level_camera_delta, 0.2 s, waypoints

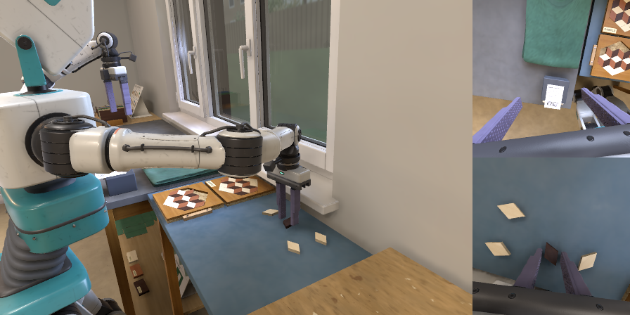R 127 482 811, 0 100 0, -61 0 79, 40. L -473 189 1204, 0 100 0, 69 0 -72, 128. Base. Camera 505, -2 33 94, 100 6 0

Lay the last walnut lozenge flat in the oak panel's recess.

R500505500500500500500 L500500500 B500500500
